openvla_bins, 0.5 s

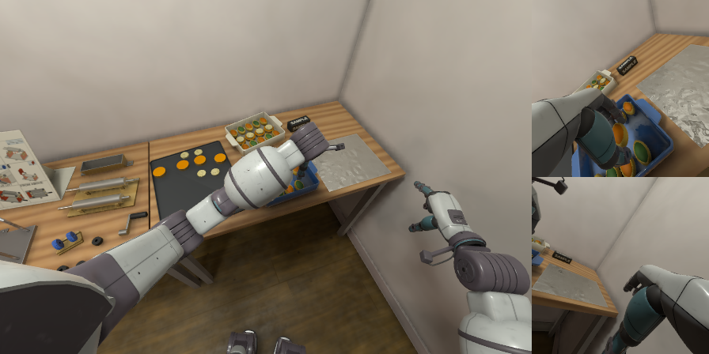R 480 93 657, 10 6 99, 14 -99 4, 86, tips 21 -14 152, 22 130 153, 9 54 93. L 118 -31 794, 3 67 74, 22 72 -66, 48, tips 21 -24 153, 33 -92 154, 9 -93 155. Base. Head 9 53. Camera 1519, 0 -60 -80

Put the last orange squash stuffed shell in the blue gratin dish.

128 128 128 128 128 128 184 128 128 128 128 128 128 128 128 128 158 125 143 127 111 107 71 128 128 128 128 128 128 128 128 128 128 128 128 128 128
